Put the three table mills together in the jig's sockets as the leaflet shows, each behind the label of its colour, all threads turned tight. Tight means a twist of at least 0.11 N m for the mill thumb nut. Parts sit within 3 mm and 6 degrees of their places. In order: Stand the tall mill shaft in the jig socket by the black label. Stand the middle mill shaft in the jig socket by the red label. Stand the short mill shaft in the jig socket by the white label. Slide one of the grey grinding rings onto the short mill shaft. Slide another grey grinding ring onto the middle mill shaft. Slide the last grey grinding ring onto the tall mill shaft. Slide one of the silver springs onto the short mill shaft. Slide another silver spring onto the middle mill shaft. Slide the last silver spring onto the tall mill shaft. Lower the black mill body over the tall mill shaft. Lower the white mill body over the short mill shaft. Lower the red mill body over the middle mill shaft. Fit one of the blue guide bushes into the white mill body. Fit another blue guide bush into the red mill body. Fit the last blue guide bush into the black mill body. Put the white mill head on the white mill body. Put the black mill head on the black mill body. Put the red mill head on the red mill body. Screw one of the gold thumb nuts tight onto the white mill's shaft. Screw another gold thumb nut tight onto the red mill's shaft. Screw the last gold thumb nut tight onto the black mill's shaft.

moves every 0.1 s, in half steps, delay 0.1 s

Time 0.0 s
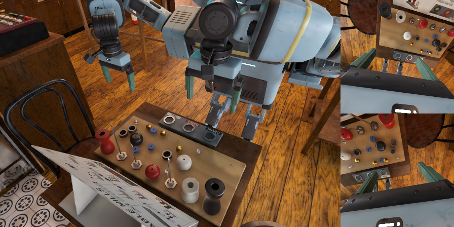C542 R447612416500600500416500554110e441546492 L521589358499600500416499554110e595549340

hold
R500494500e503490501 L500492500e493516490
R500478500e510470502 L499476503e482534480
R500460500498500501500e513454502 L501462502498500501500e474534482
R500452500e513448502 L500456500e474522489
R500458500e511450499 L500458500e477512494
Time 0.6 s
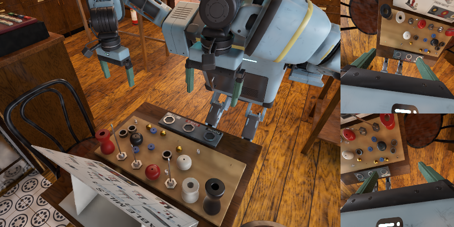C542 R447605416500600499416500554110e443540492 L521583358499600500416499554110e591554337

R500472500502500499500e506456494 L500470500e480510497
Re502474495 L497490499502500499500e483518498
Le492516498
hold
hold
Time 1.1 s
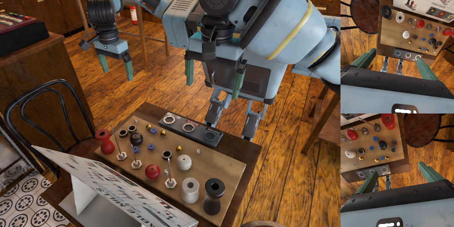C542 R447601416500600500416500554110e444531491 L521578357499600501415499553110e587558336

hold
R500500500
B495496500
B486490500
B475482500
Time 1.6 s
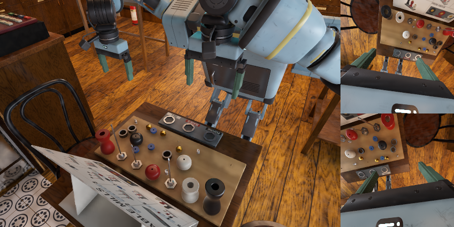C542 R447601416500600501416500554110e444531492 L521578358499600501416499554110e587558337

B466475500
B461471500
B458469500
B458469500
B461471500
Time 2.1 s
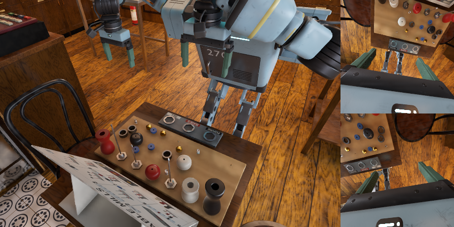C542 R445601442500600500416500554110e443531515 L519578384499600500416499554110e585558360

B468476500
B476483500
B486490500
hold
hold
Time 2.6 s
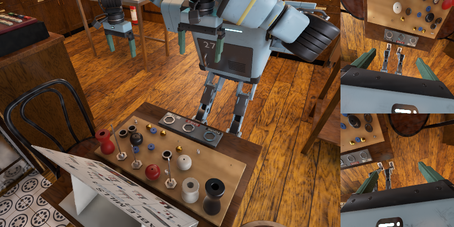C542 R444600460500600500416500554110e441531535 L518578402499600500416499554110e584558380

B500500500
hold
R497498506
R490496507498502501500
R486496508496504502500
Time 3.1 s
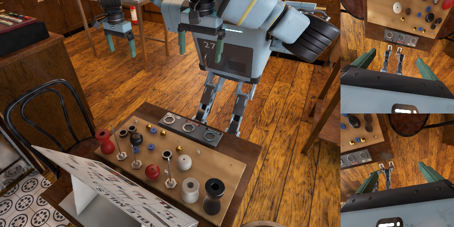C542 R444600460500600500416500554110e441532535 L518578401499600500416499554110e584558380

R482496512496504502500e502502521
R477494517495504503500e506500524
R474492519495506503500e504506529
R470494521495506503500e502510533
R468494524493506504500e502514538
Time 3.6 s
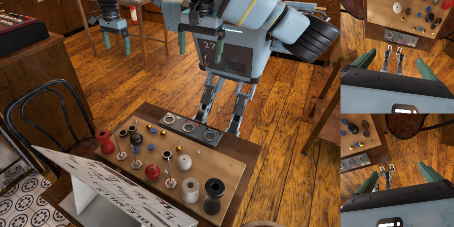C542 R438599464498600496419501558110e442533542 L518578401499600500416499554110e584558380

R467494527492506502500e504516541
R468496529492508502500e505518543
R468498529490508503500e503522544
R468502529490506503500e503528544
R468506529491506500500e502532542
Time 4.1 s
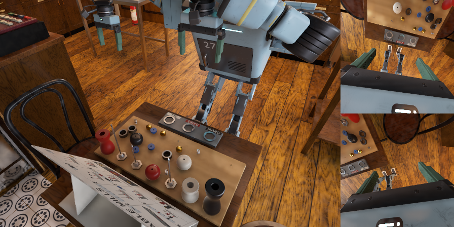C542 R429598471495599487422504563110e443538553 L518578401499600500416499554110e584558380

R471508527491504500500e501536540
R474510523489504501500e500540538
R476516519488502499500
R481518515488500499500
R486522508490498498500e494548523
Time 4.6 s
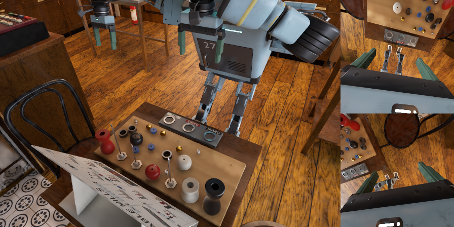C542 R421601478495597477424511564110e443549564 L518578401499600500416499554110e584558380

R489524501490496498500e491554516
R492524493490494498500e488558511
R497522486489494501500e488552504
R500522479489492501500e487550498
R504522473491488500500e485552492
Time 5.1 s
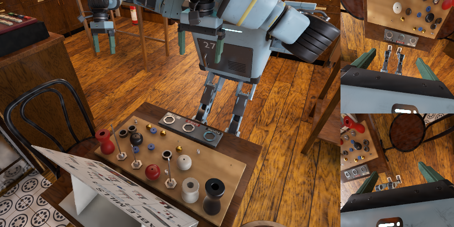C542 R419607476497594467421518559110e441563568 L518578401499600500416499554110e584558380

R507520467492486502500e482548483
R511516462492486502500e481542478
R514512458493484504500
R515510456492484506500
R517506455492484506500
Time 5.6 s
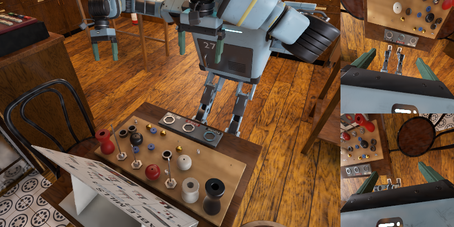C542 R422612466500591459413520546110e436576564 L518578401499600500416499554110e584558380

R517502455495482507500
R518498454496482509500
R519496456496484509500e485510463
R519494458496484509500e487488471
R516492462497486511500e488478473
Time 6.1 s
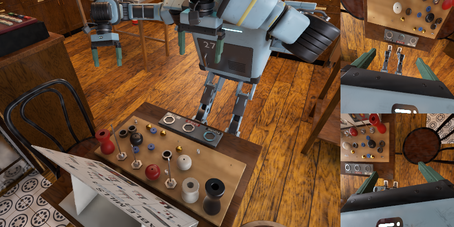C542 R427611454500589455406515530110e431583553 L518578401499600500416499554110e584558380

R517492464497486511500e489486472
R516488466497486511500e491492471
R516492471498488510500e491496475
R512492476498490510500e493494479
R509492479500490509500e494494480
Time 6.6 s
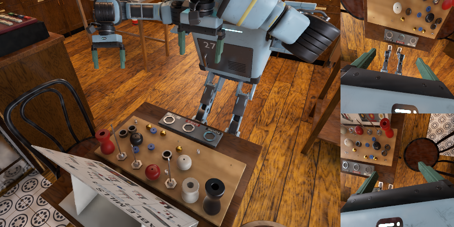C542 R431609445497588453402506518110e428580546 L518578401499600500416499554110e584558380

R509492484499492507500e496494484
R507494487498494505500e498492488
R504496491500496504500
R503496494
hold
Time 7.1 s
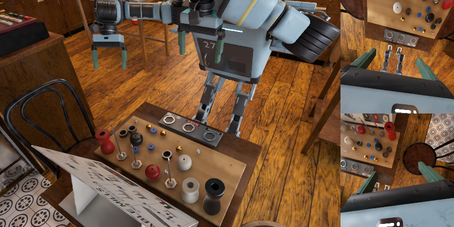C542 R433608441494588453401500512110e427578541 L518578401499600500416499554110e584558380

hold
hold
R503504485498500501495 L510508490496502502497e520496494
R507508467498502501481 L524520478495506503490e545490487
R513514443498506501500 L543536461492510506500e574486481
R518520424496508500485 L557546449489512508492e599482481
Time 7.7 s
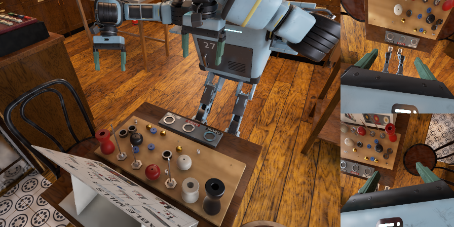C542 R433609437494587452401500513092e426579538 L520580399498600498417500555100e588557378

R522528413496508500500 L565554440487514509500e614488484
R522530409496508500486 L567554439487516509492e611510486
R522530409494508501500 L568552441488516511500e603534488
R523538411495508503486 L566556442488516511492e601544494
R521540412495506503500 L565554440488514511500
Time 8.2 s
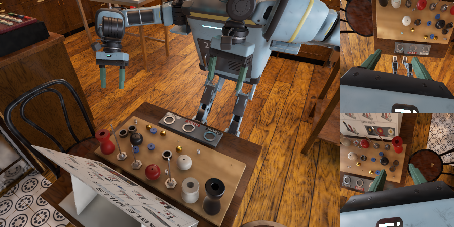C542 R439616414490586449402500520063e425582516 L537594383488598487425499566084e617558374

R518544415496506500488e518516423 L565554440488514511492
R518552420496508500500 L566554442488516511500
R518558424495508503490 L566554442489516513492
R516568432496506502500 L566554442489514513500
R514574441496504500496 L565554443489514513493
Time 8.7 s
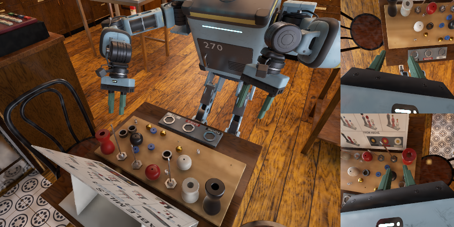C542 R444631389485583447404500527027e432590491 L557611365473594478437500577060e651574379

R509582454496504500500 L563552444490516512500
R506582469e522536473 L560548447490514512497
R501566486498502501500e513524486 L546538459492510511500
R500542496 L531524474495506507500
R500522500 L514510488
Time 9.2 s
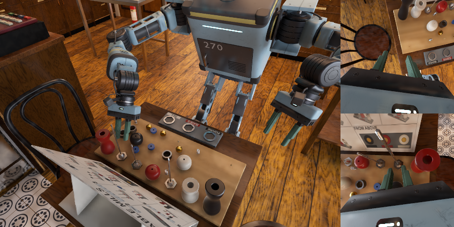C542 R446649380483582445404500530023e436598485 L571623352461588474446500584050e666579389

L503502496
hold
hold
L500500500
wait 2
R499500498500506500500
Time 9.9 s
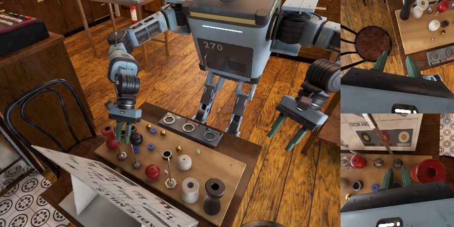C542 R446652380483582445405500530023e437599485 L573624350459588474447500585050e668580390

R501500497500516500500
R503502494500524500500
R503502494500532500500
R503502494501534502500
R503502494501534502500
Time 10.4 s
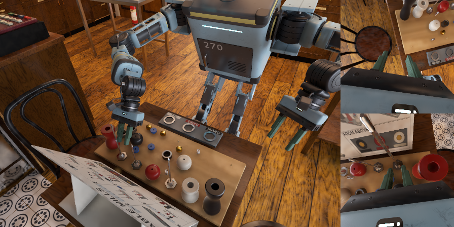C542 R447652379472582450413500549023e439600481 L573624350459588474447500585050e668580390

R505502493500534500500
R504502495500534500500
R505502497500528500500
R503502496500520500500
hold
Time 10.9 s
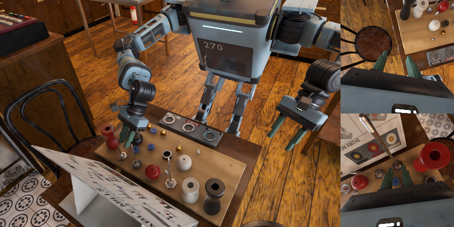C542 R448653377459582460430500572023e445602473 L573624350459588474447500585050e668580390

hold
hold
hold
hold
R495506496e501494497
R491512491
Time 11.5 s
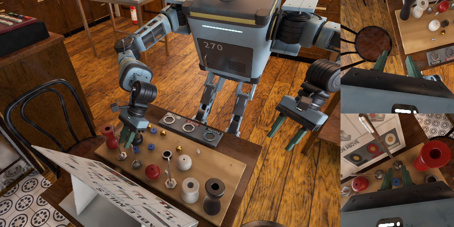C542 R448653377458582461432500573023e447602471 L573624350459588474447500585050e668580390

R486518487
R485524485
R486520487
R488514490
R493506495
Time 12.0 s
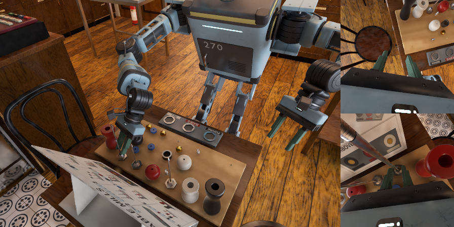C542 R444658374458582461432500573023e449603469 L573624350459588474447500585050e668580390

hold
hold
R500500500500500500477
hold
hold
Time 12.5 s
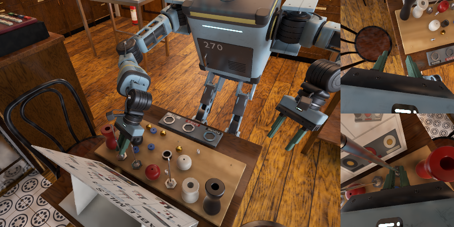C542 R444658373458582461432500573006e449604469 L573624350459588474447500585050e668580390

hold
hold
R500500500
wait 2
R500484500
R505468502500498500500
R528452505500490500500
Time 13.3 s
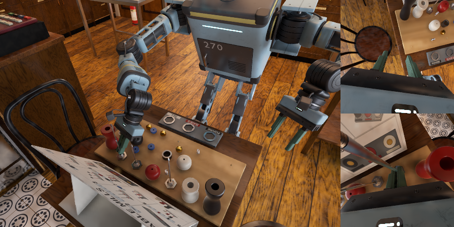C542 R444657373458582461432500573004e449603469 L573624350459588474447500585050e668580390

R557448513500482500500
R580456518500474500500e483480511
R595472521500468500500
R602486525502466499500
R605492526502464499500
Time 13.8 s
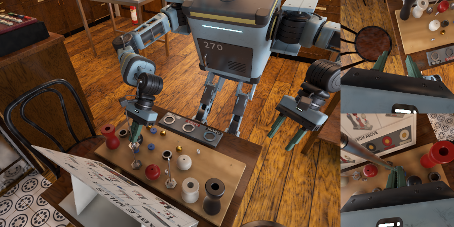C542 R460646377466582454419500559004e445599472 L573624350459588474447500585050e668580390

R606498525500464500500
R607502527500464500500e504502495
R607504527500464500500e508500489
R605504526500464500500
R605506526502464499500
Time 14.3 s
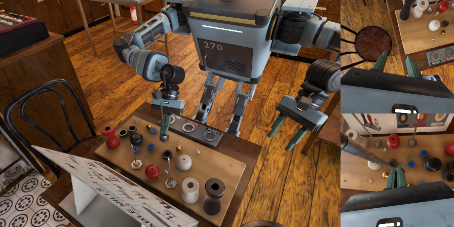C542 R489645384483582445404499529004e446600471 L573624350459588474447500585050e668580390

R605506527502464499500
R604512528500466500500e524510481
R604514528499466498500e526508477
R600520526499466498500
R590526524500470500500
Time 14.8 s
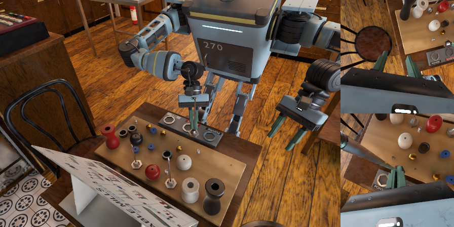C542 R518648391503582443400500495004e452603465 L573624350459588474447500585050e668580390

R561526517500478500500
R532526510500488500500
R514516504
hold
hold
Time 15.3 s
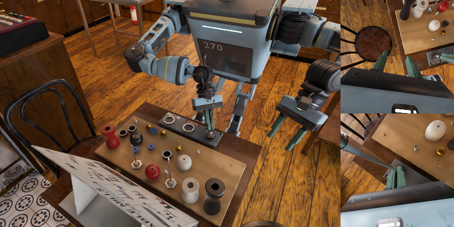C542 R533654395512582444402500478004e458608462 L573624350459588474447500585050e668580390

hold
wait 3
R498508501500498500500
R498518501500496500500
R500520500
R499516498
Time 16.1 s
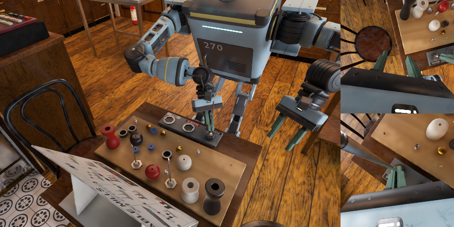C542 R532656395513582444403500477004e458609463 L573624350459588474447500585050e668580390

R500510500
R500504500
hold
hold
R500504500500500500515
hold
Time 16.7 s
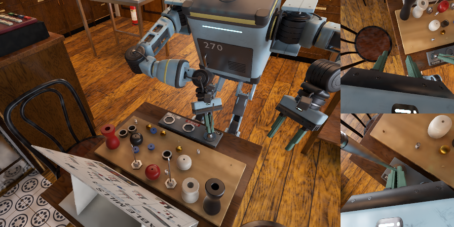C542 R533658395513582444403500477004e458610463 L573624350459588474447500585050e668580390

hold
hold
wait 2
R500484500
R500464500e496476493
R500436500e493456488
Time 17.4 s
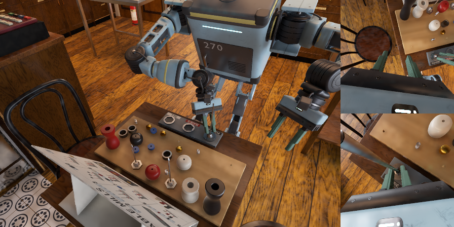C542 R533658395513582444403500477019e458610463 L573624350459588474447500585050e668580390

R499412498
R500400500
R500394500
R500394500e499436485
R499396498e501434486
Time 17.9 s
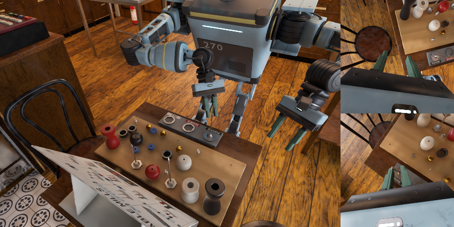C542 R532634395513582444403500477019e456596460 L573624350459588474447500585050e668580390

R493406490500502500500e502442490
R484422479499504498500
R464462458497506499500
R446502438493510499500
R439532428492512498500
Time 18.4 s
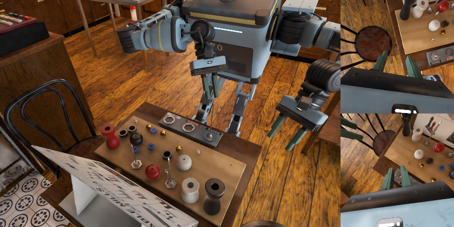C542 R528612390512581443402500479019e456583458 L573624350459588474447500585050e668580390

R440550430493512499503e492530511
R442560434493512499500e496532509
R443566435491512500500e499536507
R444570437491510500500e503542505
R446570438493510499500e509538500
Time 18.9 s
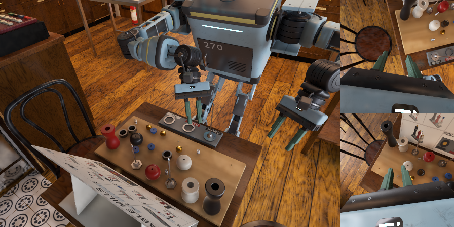C542 R512626372506577437400500491022e454592460 L573624350459588474447500585050e668580390

R447572440493510499500e514538497
R447570440491510500500e519536497
R451570442493510499500e525534491
R456568447494510501500
R466554462494508501500
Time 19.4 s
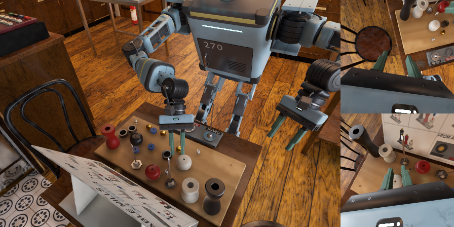C542 R497644355500573432400500500022e459601459 L573624350459588474447500585050e668580390

R477534474
R489518488
hold
hold
hold
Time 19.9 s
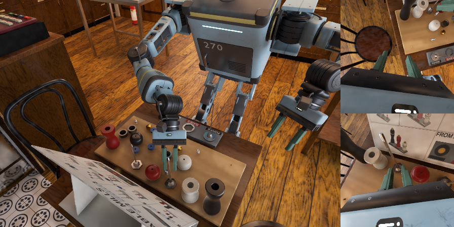C542 R492653349498571430400500503022e463605458 L573624350459588474447500585050e668580390

hold
R501506493
R501512486
R501518481
R499522478498502501500
R500520479
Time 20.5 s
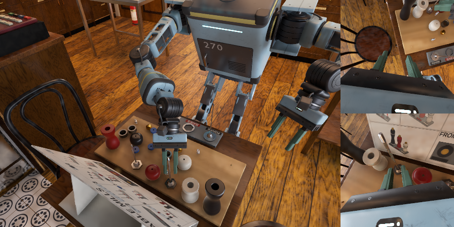C542 R492655346498571430400500503022e466606456 L573624350459588474447500585050e668580390

R500514487500500500500
R499506494
hold
hold
R500498500500500500478
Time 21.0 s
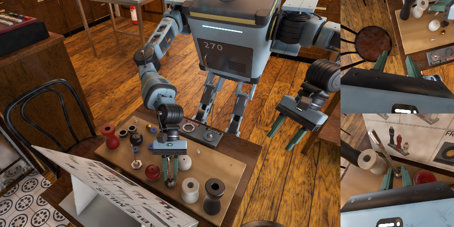C542 R492658343497571429400500504022e470607454 L573624350459588474447500585050e668580390

hold
R499500498
hold
hold
hold
R500484500
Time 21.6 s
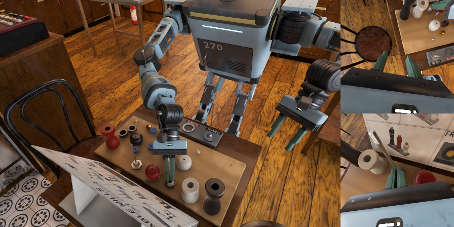C542 R492658343497571429400500504004e470607454 L573624350459588474447500585050e668580390

R503466505
R511448528e462476514
R518444559
R521456582
R527474597
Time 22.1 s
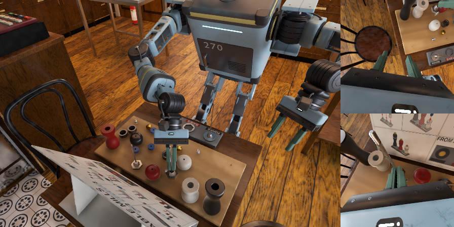C542 R494648349497571429400500504004e462603457 L573624350459588474447500585050e668580390

R531490604e449508548
R533498605e457510546
R532504606e465516544
R531508604e471520543
R531512604e475522543
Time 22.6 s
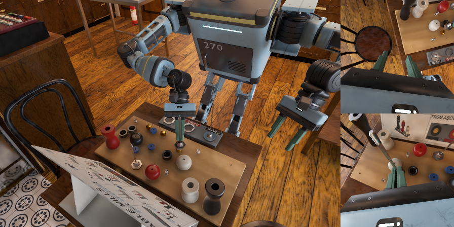C542 R502645377497571429400500504004e449606470 L573624350459588474447500585050e668580390

R532516603e482524539
R531524601e488528536
R527530592e493532533
R519534565e498530526
R512532535e502522517
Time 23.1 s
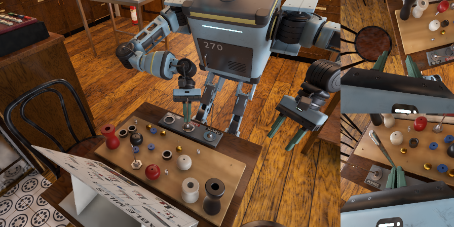C542 R510650404497571429400500504004e444613481 L573624350459588474447500585050e668580390

R505520513
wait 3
R500500500
hold
hold
R501508502
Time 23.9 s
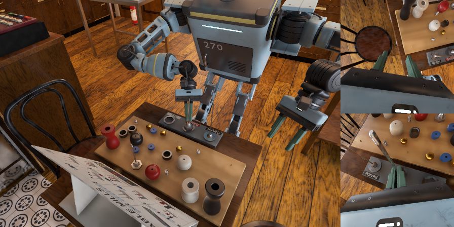C542 R512654409497571430400500504004e445616483 L573624350459588474447500585050e668580390

R501516502
R501518502
R500516500499500498500
R500510500
hold
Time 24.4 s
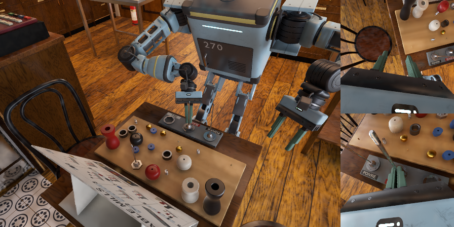C542 R512658409498571429400500504004e445618484 L573624350459588474447500585050e668580390

hold
R500504500500500500515
hold
hold
hold
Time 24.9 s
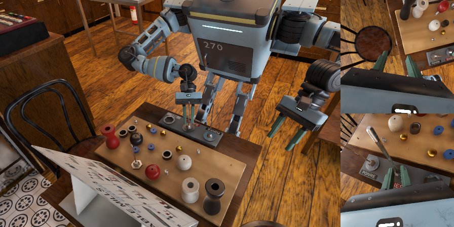C542 R512659409498571429400501504019e445619485 L573624350459588474447500585050e668580390

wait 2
R500484500
R500464500
R500438500e491466480
R500414500e490452473
R500400500e492446472
